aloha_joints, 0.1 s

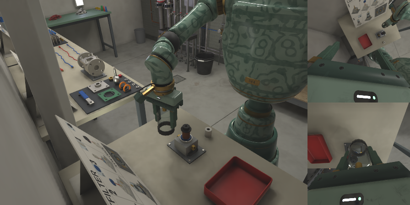R joints 70 12 -58 66 103 -129 -96, 556 -104 165, -1 0 -100, 9 -100 0, 53. L joints 149 -23 124 65 23 117 -116, 535 234 582, 32 -20 -93, -72 -69 -10, 110. Torso joints 413. Base. Camera 942 282 612, -55 -62 -56, -71 70 -8
[2.602, -0.398, 2.169, 1.136, 0.410, 2.038, -2.026, 1.00, 1.213, 0.206, -1.011, 1.145, 1.798, -2.244, -1.674, 0.48, 0.413, 0.000, 0.000, 0.000]

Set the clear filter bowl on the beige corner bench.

[2.602, -0.397, 2.170, 1.136, 0.409, 2.039, -2.026, 1.00, 1.206, 0.153, -1.011, 0.938, 1.628, -2.062, -1.434, 0.40, 0.413, 0.000, 0.000, 0.000]
